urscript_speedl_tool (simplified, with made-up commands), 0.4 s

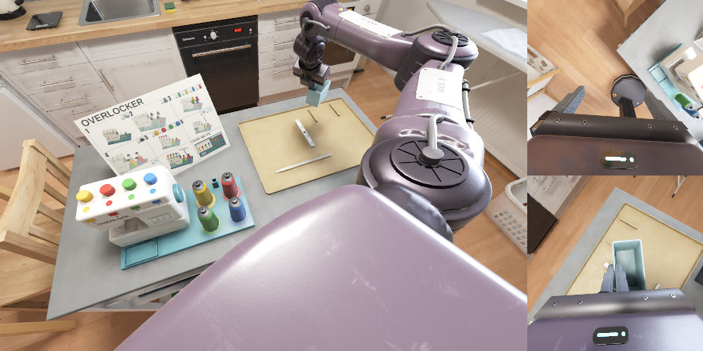R 180 477 695, 27 86 43, 84 1 -55, 2. L -562 317 -42, 3 100 -3, 48 1 88, 110. Base. Head -44 57. Camera 714, 0 84 54, 100 0 0

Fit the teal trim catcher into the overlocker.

right: speedl(in_tool([-0.149, -0.143, -0.134, 0.33, -0.01, -0.60]), a=5)
right: rq_move(254)
left: speedl(in_tool([0.001, 0.000, 0.001, 0.00, 0.00, 0.00]), a=5)
left: rq_move(0)
set_base([0.000, 0.000, 0.000])
set_head([0.00, 0.00])
